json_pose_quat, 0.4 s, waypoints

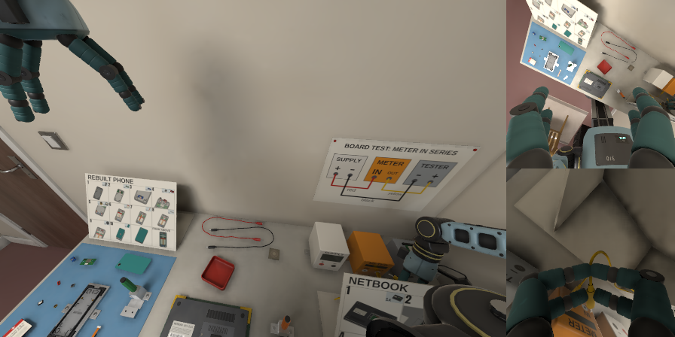R 147 -542 926, -30 22 -93, -24 92 30, 0, tips 19 -5 107, 19 6 107, -19 10 108, -19 -10 107. L 472 121 1464, 0 0 -100, 0 -100 0, 112, tips 19 66 131, 19 -66 131, -19 -66 131, -19 66 131. Base. Camera 134 -32 1542, 75 -27 -61, -34 -94 0
{"right": {"position": [0.147, -0.542, 0.926], "rotation": [0.133, 0.141, -0.972, -0.134], "gripper": 0.000, "thumb": [0.019, -0.005, 0.107], "index": [0.019, 0.006, 0.107], "middle": [-0.019, 0.010, 0.108], "ring": [-0.019, -0.010, 0.107]}, "left": {"position": [0.472, 0.121, 1.464], "rotation": [0.000, -1.000, 0.000, 0.000], "gripper": 0.112, "thumb": [0.019, 0.066, 0.131], "index": [0.019, -0.066, 0.131], "middle": [-0.019, -0.066, 0.131], "ring": [-0.019, 0.066, 0.131]}, "base": [0.000, 0.000, 0.000]}

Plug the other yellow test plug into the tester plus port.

{"right": {"position": [0.105, -0.627, 0.878], "rotation": [0.071, -0.087, -0.991, -0.078], "thumb": [0.019, 0.002, 0.102], "index": [0.019, -0.005, 0.098], "middle": [-0.019, -0.002, 0.099], "ring": [-0.019, 0.002, 0.098]}}
